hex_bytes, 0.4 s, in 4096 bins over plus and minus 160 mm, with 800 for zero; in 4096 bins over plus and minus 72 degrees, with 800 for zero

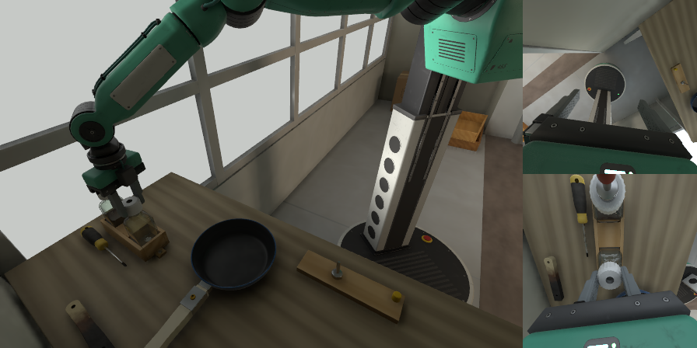R -333 395 465, 0 100 1, 44 0 90, 41. L 651 82 428, 0 100 0, -98 0 -19, 110. Base. Camera 542, -3 57 82, 100 6 0

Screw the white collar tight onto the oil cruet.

8048078047FE7FFCFEB86800800800800800800000800800800
